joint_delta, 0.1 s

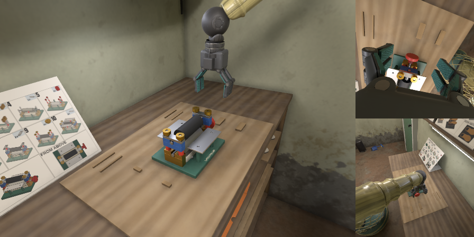R joints 145 41 15 106 -55 -55 -52, 705 -401 173, 1 0 -100, -98 18 -1, 100. Torso joints 609. Base. Camera 519 302 464, 38 -79 -48, -91 -40 -5

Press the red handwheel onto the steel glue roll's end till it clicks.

R530508501489515457480512 T501 B500500500
